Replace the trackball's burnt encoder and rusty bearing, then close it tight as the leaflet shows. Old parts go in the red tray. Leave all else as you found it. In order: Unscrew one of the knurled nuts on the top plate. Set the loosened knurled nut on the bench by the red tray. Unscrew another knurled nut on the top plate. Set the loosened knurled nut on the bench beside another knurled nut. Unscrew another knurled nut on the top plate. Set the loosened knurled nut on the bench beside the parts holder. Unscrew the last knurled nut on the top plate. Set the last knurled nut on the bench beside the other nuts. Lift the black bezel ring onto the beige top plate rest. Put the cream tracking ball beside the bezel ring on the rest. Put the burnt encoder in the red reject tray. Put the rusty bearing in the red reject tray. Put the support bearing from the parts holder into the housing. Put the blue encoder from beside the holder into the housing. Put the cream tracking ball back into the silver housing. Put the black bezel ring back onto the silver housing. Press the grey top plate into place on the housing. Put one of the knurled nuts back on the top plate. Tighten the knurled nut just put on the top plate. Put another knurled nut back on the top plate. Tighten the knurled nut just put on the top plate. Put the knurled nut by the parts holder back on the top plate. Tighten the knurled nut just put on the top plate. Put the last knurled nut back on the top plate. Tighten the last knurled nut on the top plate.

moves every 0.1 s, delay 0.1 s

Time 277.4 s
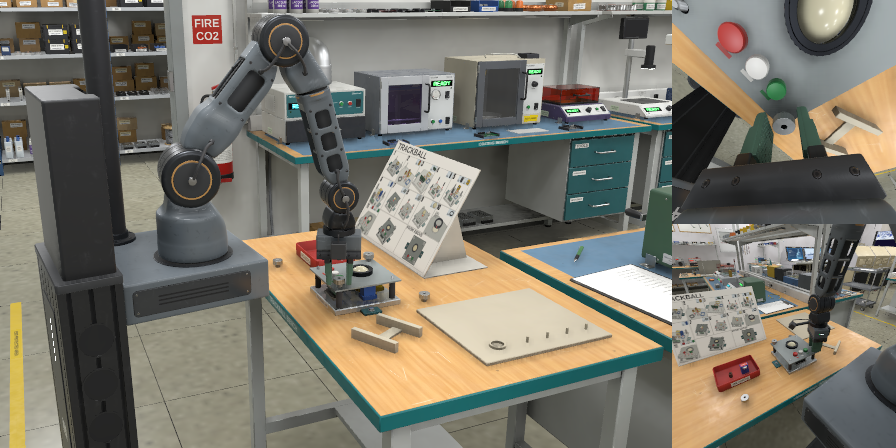C518 R502650613500600500600500507032e474520604

R500500500500444500500
R500500500500444500500
R500500500500444500500
R500500500499444500500
R500500500499444499500
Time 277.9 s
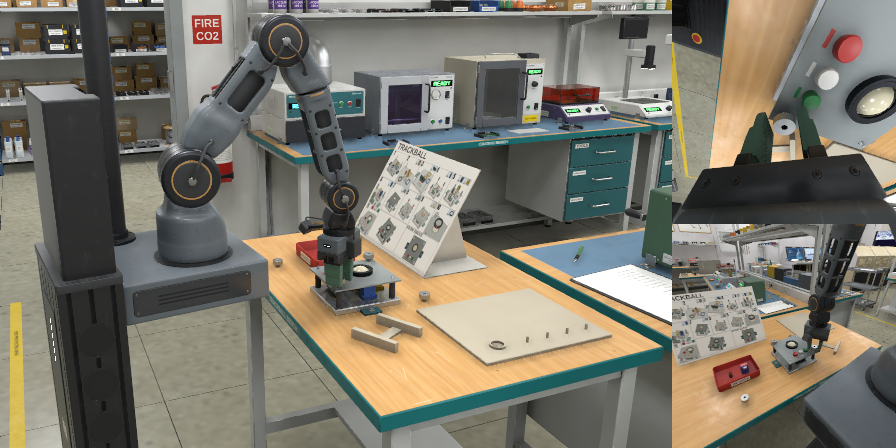C518 R502650613500600500543500590032e474520604

R500500500500444500500
R500500500500444500500
R500500500500444500500
R500500500500444500500
R500500500499444500500
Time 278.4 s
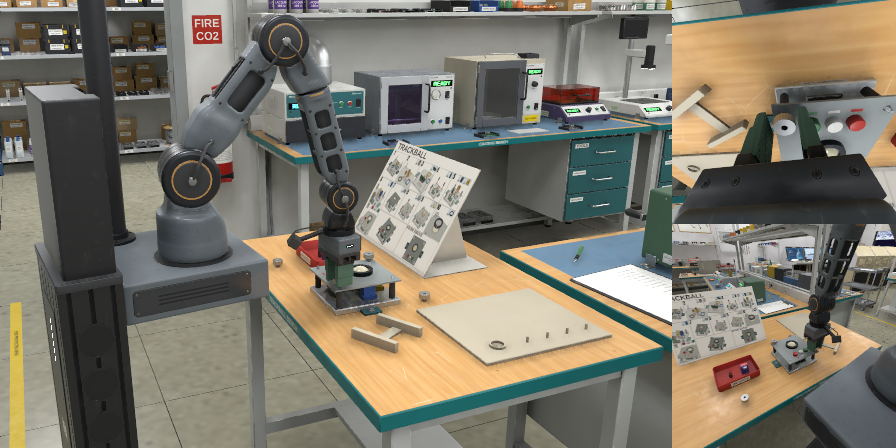C518 R502650613500600500442500582032e474520604

R500500500499443500500
R500500500500443500500
R500500500500444500500
R500500500500444500500
R500500500500444500500
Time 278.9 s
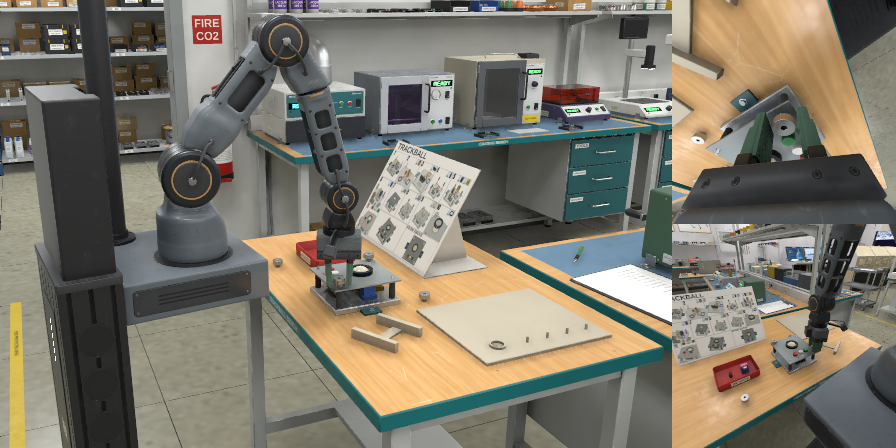C518 R502650613500600500401500490032e474520604

R500500500500444499500
R500500500500444499500
R500500500499443500500
R500500500499447500483
R500500500500468500500
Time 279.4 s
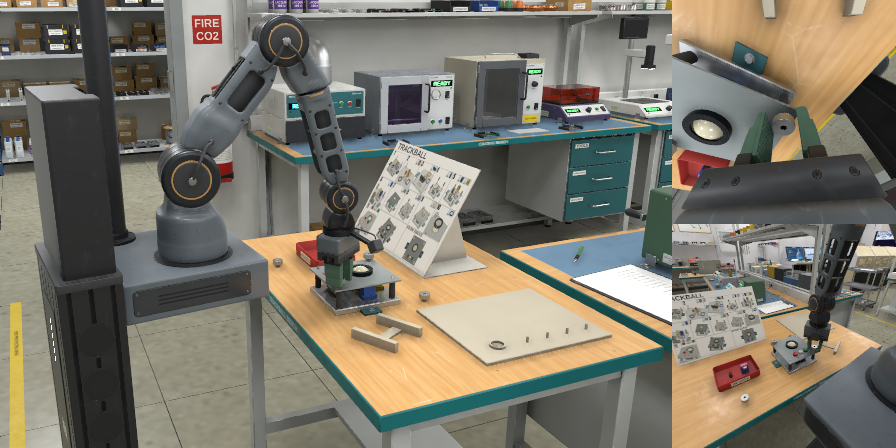C518 R502650613500600500460500408032e474520604

R500499500500488500500
hold
hold
hold
R500500500500504500500
